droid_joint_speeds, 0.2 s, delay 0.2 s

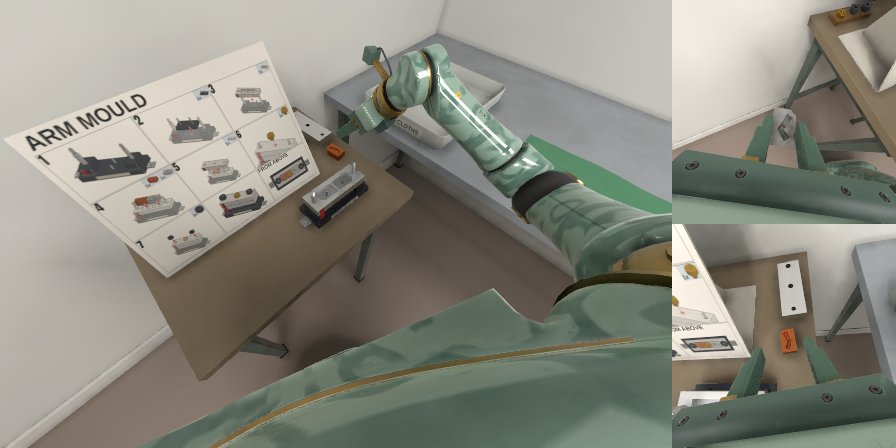R joints 50 41 -29 105 -152 88 -22, 615 -231 115, 57 34 -75, 51 -86 0, 51. L joints -36 42 62 125 -124 85 -48, 342 508 108, 62 -15 -77, -24 -97 -1, 29. Torso joints 243. Base. Camera 170 -24 481, 48 -18 -86, -36 -93 0

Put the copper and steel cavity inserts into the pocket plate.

[0.07, -0.12, -0.29, -0.38, 0.06, -0.39, 0.10, 0.53, 0.00, 0.00, -0.01, -0.01, 0.00, 0.00, 0.00, 0.99, 0.001, 0.000, 0.000, 0.00]
